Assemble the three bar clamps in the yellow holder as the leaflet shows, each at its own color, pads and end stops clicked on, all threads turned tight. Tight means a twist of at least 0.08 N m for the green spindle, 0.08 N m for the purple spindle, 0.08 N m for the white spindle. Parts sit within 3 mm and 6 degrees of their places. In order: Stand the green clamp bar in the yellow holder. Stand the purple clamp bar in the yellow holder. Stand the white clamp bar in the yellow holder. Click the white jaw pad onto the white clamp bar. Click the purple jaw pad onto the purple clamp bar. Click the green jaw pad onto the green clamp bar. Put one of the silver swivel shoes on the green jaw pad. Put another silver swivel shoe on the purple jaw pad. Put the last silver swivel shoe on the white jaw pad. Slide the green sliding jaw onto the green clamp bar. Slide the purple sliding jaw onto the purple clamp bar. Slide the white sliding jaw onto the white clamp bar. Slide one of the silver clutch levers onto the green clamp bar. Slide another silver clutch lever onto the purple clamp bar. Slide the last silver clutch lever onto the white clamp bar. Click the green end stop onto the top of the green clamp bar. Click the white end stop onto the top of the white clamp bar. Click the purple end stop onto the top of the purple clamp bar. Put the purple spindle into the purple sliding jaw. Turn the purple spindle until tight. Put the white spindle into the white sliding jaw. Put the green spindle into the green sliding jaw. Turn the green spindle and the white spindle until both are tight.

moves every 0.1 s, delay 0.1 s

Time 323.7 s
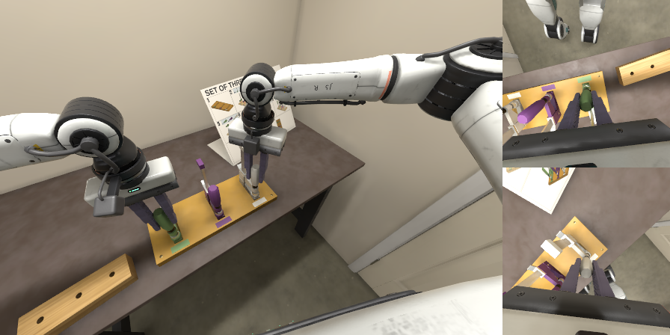C546 R502600334499600501593501464027e575524314 L448600299500600501412500453027e383531260

L500501500499500500500
hold
hold
hold
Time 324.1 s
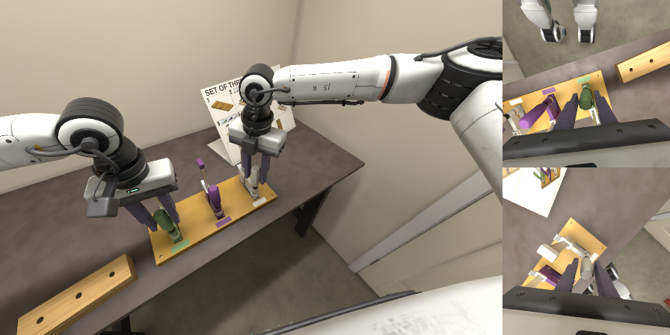C546 R502600334500600500589500455039e574524314 L448600298500600500408500460039e383531260

hold
hold
R500500500500484500500 L500500500500485500500
R500500500500468500500 L500500500500469500500e501495500
R500500499500457500500 L500500500500459500500
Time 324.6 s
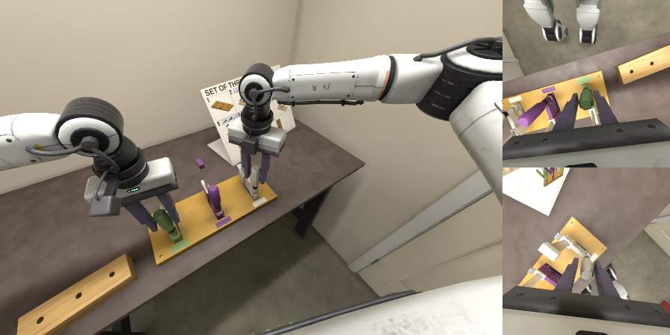C546 R502600334500600500594500465039e574524314 L448600298500600500412500452039e383531260

R501500499500450500500e502502500 L500500500500453500500
R501500500500448500500 L501500500500450500500
R500500500500447500500 L501500500500449500500
R500501500500447500500 L500500500500449500500
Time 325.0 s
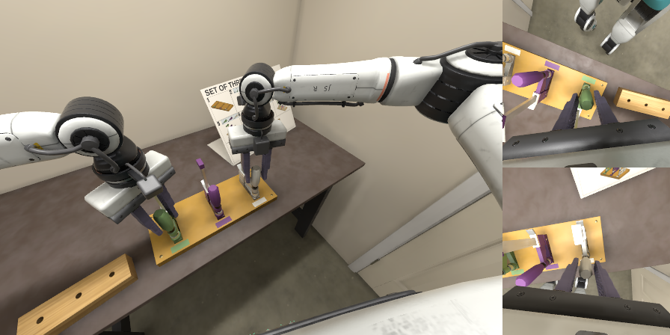C546 R502600334500600500593500536039e575525314 L448600298500600500464500407039e383530260

R501500500500447500500 L500500499500449500500
R500500499500447500500 L500500499500449500500e500495499
R500500499500447500500 L501500500500449500500
R500500500500447500500e500500500 L501500500500449500500
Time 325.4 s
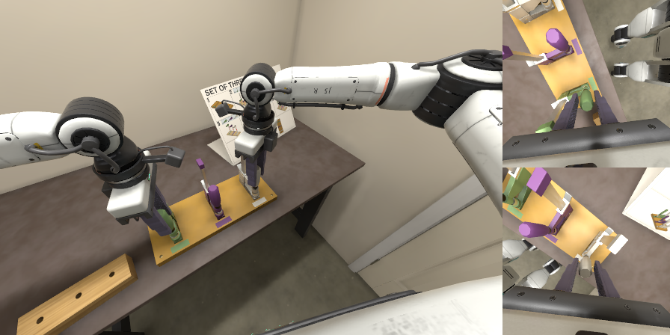C546 R502600334500600500538500593039e575528315 L448600298500600500540500409039e383529260

R500500501500447500500 L500500500500449500500
R500500500500447500500 L499500500500450500500
R501500499500447500500 L500500500500450500500
R500500500500447500500 L500500500500449500500e500495499
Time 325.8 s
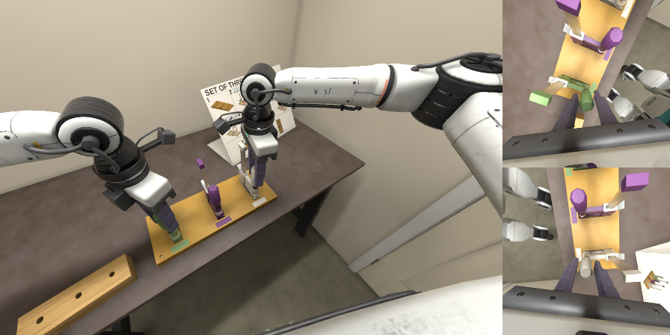C546 R502600334500600500468500595039e575529315 L448600298500600500589500455039e383528260

R500500500500447499500 L500500500500449501500
R500500500500447499500 L500500501500449501500
R500500500500447500500 L500500501500449500500
R500500500500447500500e500500500 L500500500500449500500
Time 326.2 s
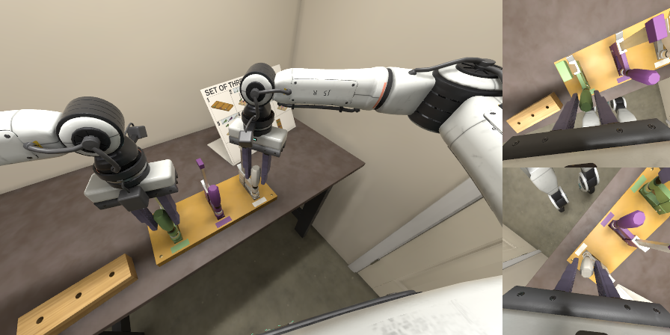C546 R503600334500600500405500532039e575530315 L448600298500600500592500540039e384526260

R500500500500447500500 L500500500500449500500
R500500500500447500500 L500500500500450500500e502493500
R500501501500450500500 L500500500500451500500
R500500500500460500500 L500500501500461500500
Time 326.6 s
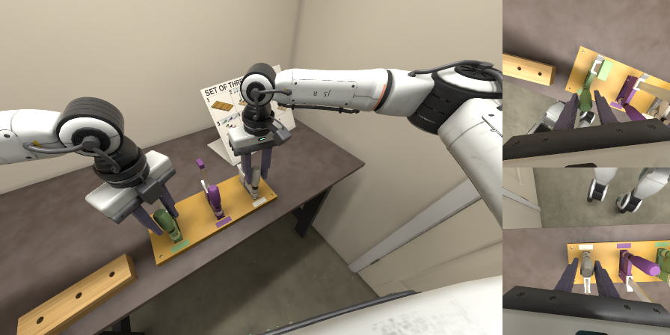C546 R503600334500600500408500462039e575531315 L448600299500600500545500589039e384525260

R500500500500472500496 L500500500500474500496
R500500500501485500500 L500500500500486500500
hold
R500500500500500500500
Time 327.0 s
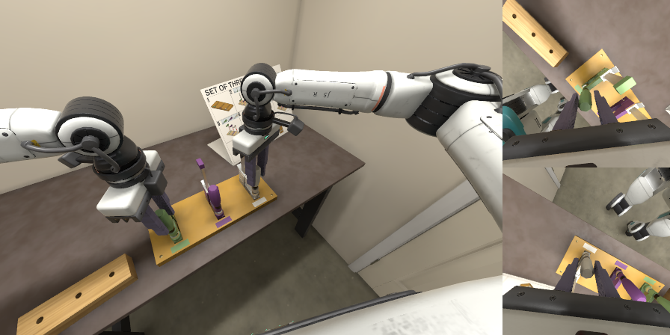C546 R503600334500600500442500419039e575532315 L448600299500600500494500600038e384524260

L500500500500501500496
R500500500500500500496
L500500500500500500496
R500500500500500500496
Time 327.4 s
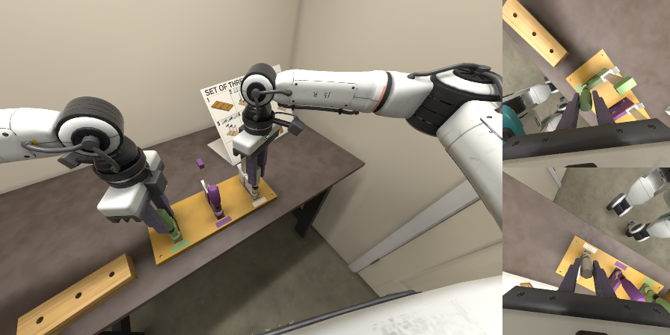C546 R503600334500600500442500419031e575532315 L448600299500600500494500600031e384524260

L500500500500500500496
R500500501500500500496
L500500500500500500496
R499500500500501500496
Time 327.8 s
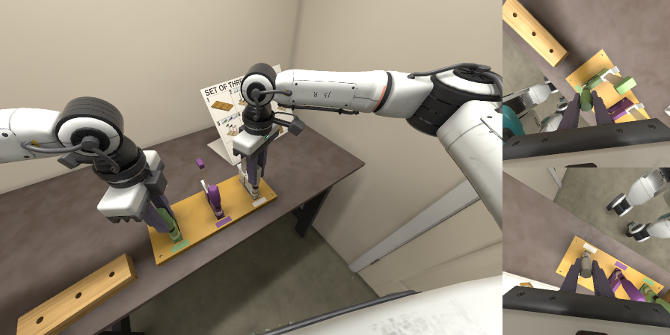C546 R503600334500600500442500419027e575532315 L448600299500600500494500600028e384524260

hold
hold
hold
R500500501500513500500 L500500500500516500500
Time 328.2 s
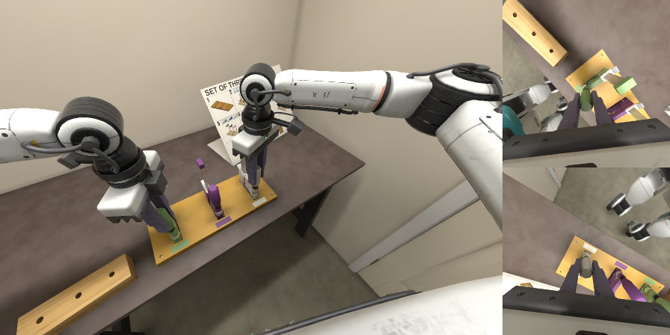C546 R503600334500600500441500419027e575532315 L448600299500600500494500600028e384524260

R500500501500527500500 L500500500500533500500
R500500501500537500500e502496499 L500500500500544500500
R500500501500542501500 L500500501500551500500
R499500500501545501500 L500500501500554500500e501500501
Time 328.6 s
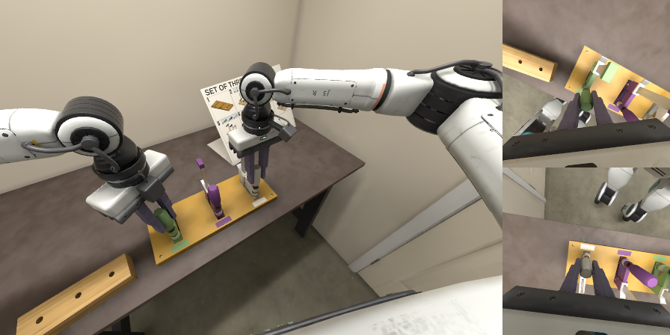C546 R503600334500600500412500452027e575531315 L448600299500600500545500589028e384525260

R499501500501546500500 L500500501500554500500
R499500501500545500500 L500500501501554500500
R500500501500545500500 L500500501501554500505
R500501501500546500500 L500500500500554500500
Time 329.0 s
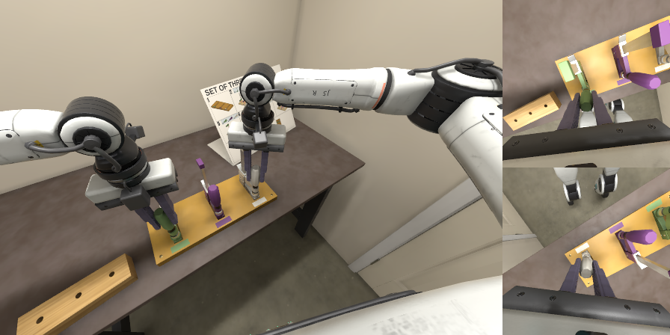C546 R502600334500600500402500520027e575530315 L448600299500600500597500526028e384526260

R500501501500546500500 L500500500500554500500
R500501501500545500500e499495500 L500501501500555500500e500501500
R500501501500545500500 L500501500500555500500
R500501500500546500500 L500500500500554500500
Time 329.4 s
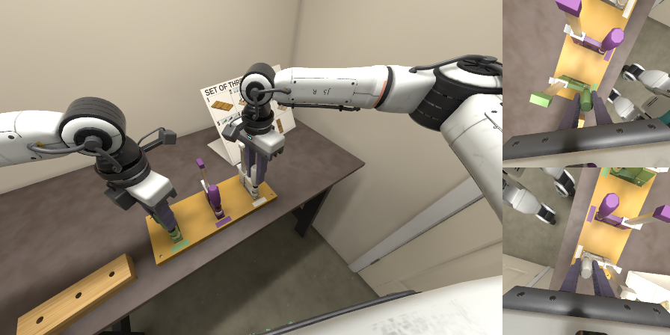C546 R502600334500600500431500573027e575529315 L448600299500600500589500455028e384528261

R500501500500546499500 L500500500500554499500
R500501500500545499500 L500501500500554499500e499503499
R500502500500545500500 L501501499500555500500
R501502500499546500500 L501501499499555500500
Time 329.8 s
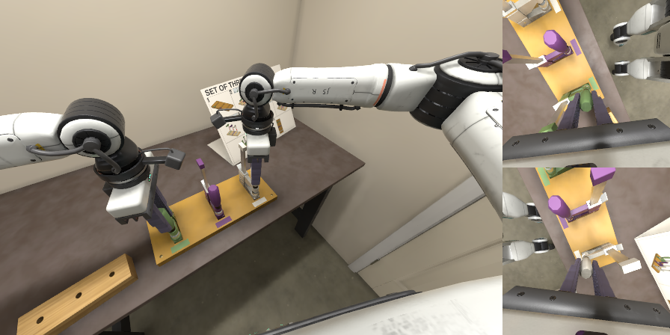C546 R502600334500600501503499600027e575528315 L448601299500600501516501401028e383529260

R501501501499546500500 L501501500499554500500
R501501501499546499500e498495500 L500501500499554499500e500500499
R500501500500544499500 L500500500499553499500
R500501501500535500500 L500500501500542500500
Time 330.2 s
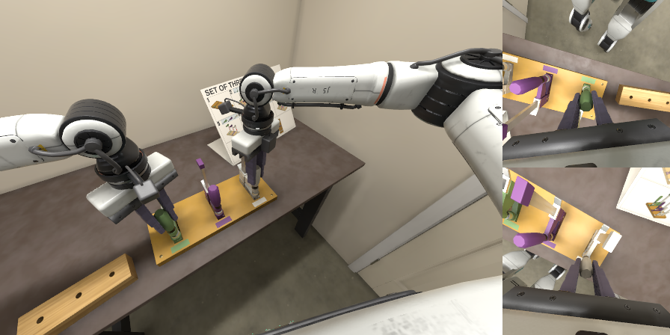C546 R502600334500600499567500574028e574527315 L448601298500600499438500422028e383530261

R501501501501524500500 L501500501501529500500
R501500501501513500505 L501500502502516500500
L500499502501505499505
R501500501500501500505 L500499502501501499500
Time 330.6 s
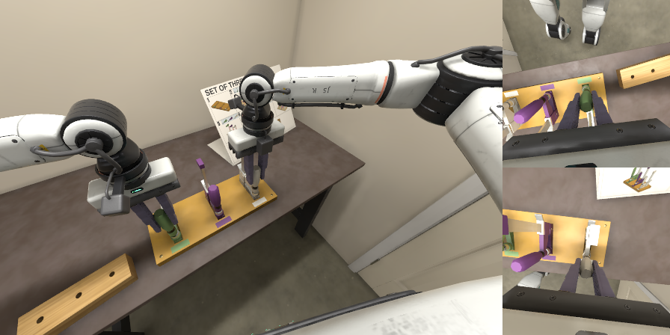C546 R502601334500600500586500551028e574526315 L448601298499600499414499449028e384531261

hold
hold
R500500501
hold
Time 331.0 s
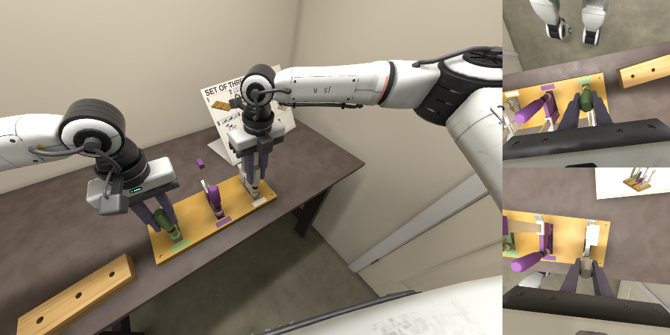C546 R502601334499600499586501551027e575526315 L448601298500600499414500449028e383531260

hold
hold
hold
R500500501501500499510 L501500501501500500510
R500500501501500499503 L501500501501500500503
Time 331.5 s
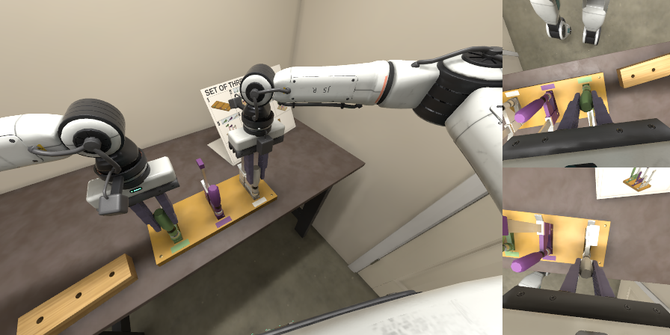C546 R502601334500600500586500551036e575526315 L448601298500600499414500449028e383531260

hold
hold
R500501500500500500507 L500500501500501500517
hold
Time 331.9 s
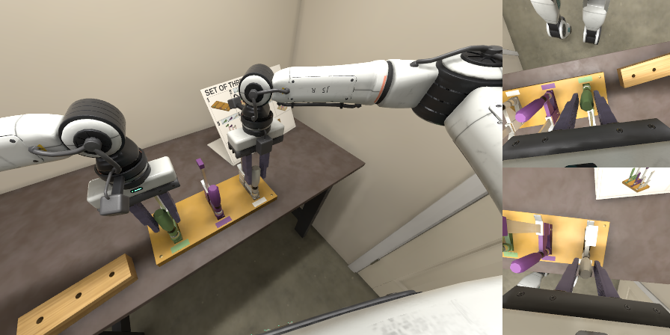C546 R502601334500600500586500551030e574526315 L448601299500600500414500449034e383531260

hold
hold
hold
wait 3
R501488500 L500490499
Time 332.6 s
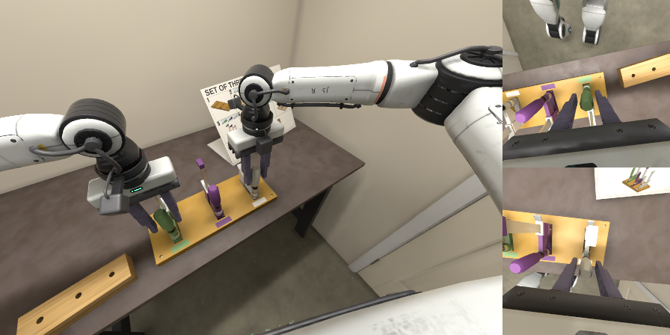C546 R502601334500600500586500551044e574526315 L448601299500600500414500450045e383531260

R502474499500499500506 L499479499500500500506
R506461498500493501500 L496467498
R513454497500486500500 L492460496
R522457494500477500500 L484463493500501500500
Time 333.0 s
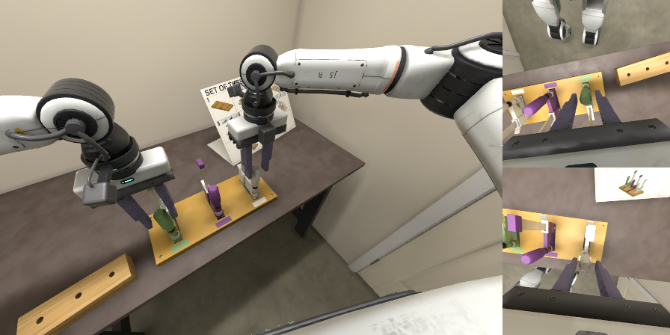C546 R503593334500600500585500553044e576522313 L448594298500600500414500450045e383527259

R528466493500470500500 L475471489500502500500e485488476
R531478492500466499500 L465480484500503500500
R532487492499464499500 L457487480499504500500
R533494492499464499500e528502488 L453489479499504500500
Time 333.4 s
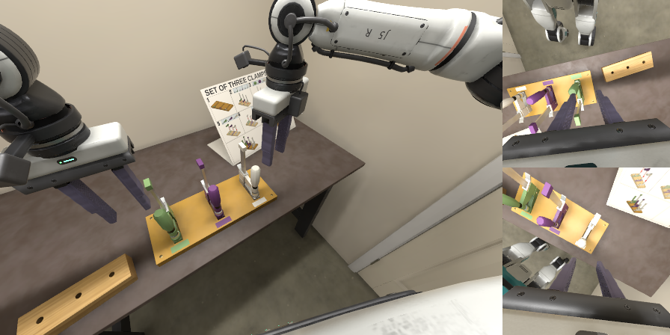C546 R515575331499600501553500585050e586518309 L436579293500600501412501452051e376523248

R534497492500464499500 L451489478500503501500
R534497491500464499500 L450489478500503501500
R533497491499464499500 L451490478499504501500
R532498492499464499500 L454492480499504501500
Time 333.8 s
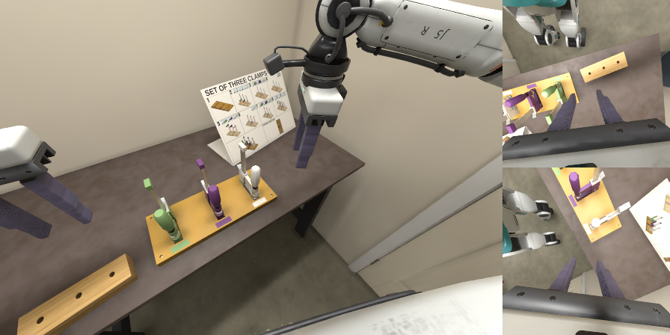C546 R530573328500600501500499600050e600520303 L415574283501600501410501457051e368527228

R533498492500464499500 L458494482499503501500
R534497492500464499500 L468497486499502501500
R533497492499464499500 L478500490
R533498492499464499500 L489501495500501501500
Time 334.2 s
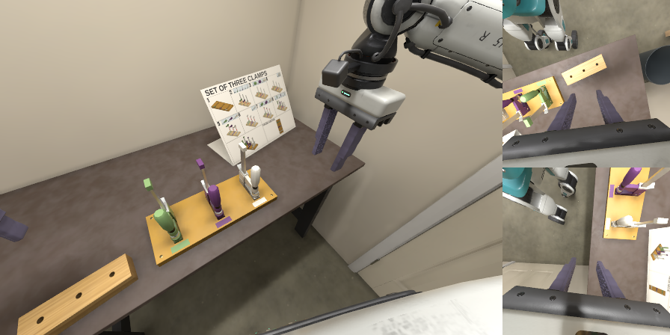C546 R545572324500600501447499585050e612524295 L397571275501600500408501461051e365531212

R533498492500464500500e520504477
R534497492500464499500
R533497492500465499500
R531499492499466499500
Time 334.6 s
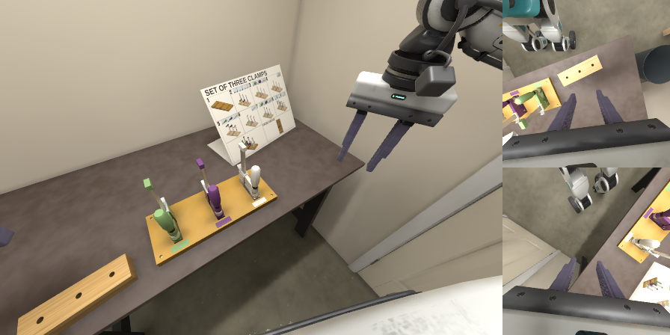C546 R560570321499600501410499544050e622527285 L394571274500600500407500462051e365531210

R529500493499468499500
R523502494500475499500
R515504496500483499500
R508503498500491499500
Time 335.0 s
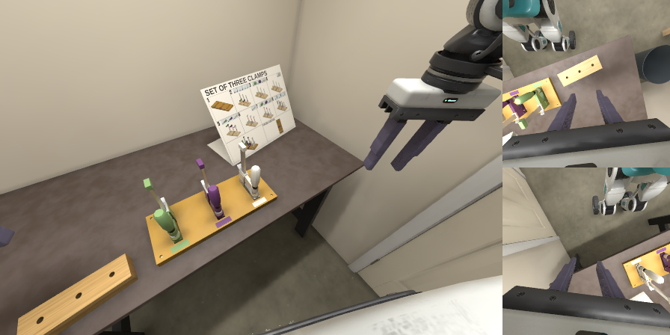C546 R572570318500600500400500499050e628531276 L394571274500600500407500462051e365531210

hold
hold
hold
hold
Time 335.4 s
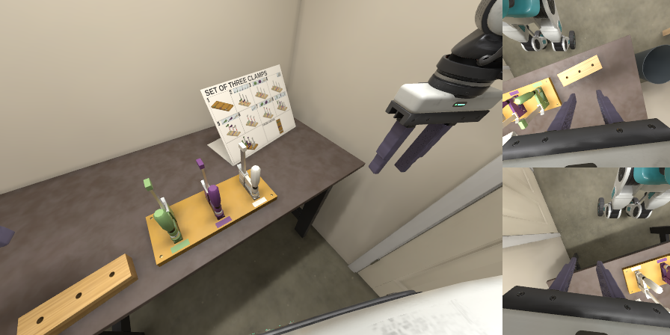C546 R574571317500600500400500491050e629532274 L395571274500600500407500462051e365531210

hold
hold
hold
hold
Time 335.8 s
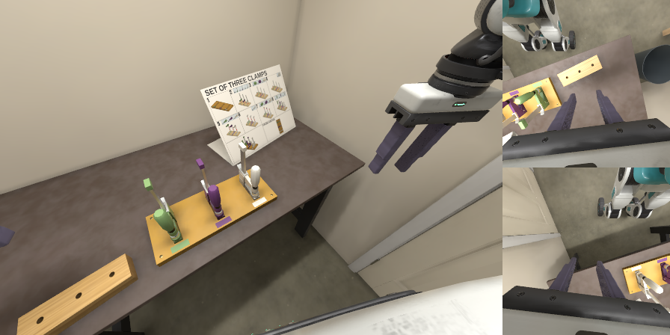C546 R574571317500600500400500491050e629532274 L395571274500600500407500462051e365531210

hold
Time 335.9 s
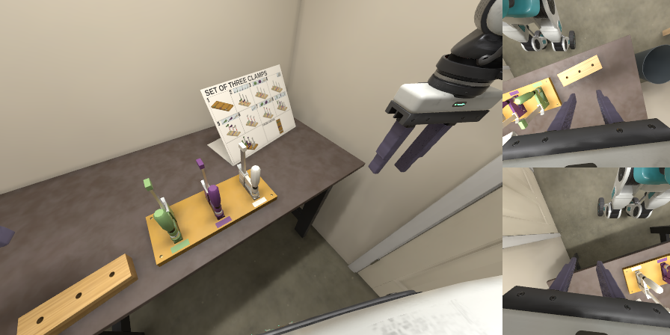C546 R574571317500600500400500491050e629532274 L395571274500600500407500462051e365531210

L499500500
done
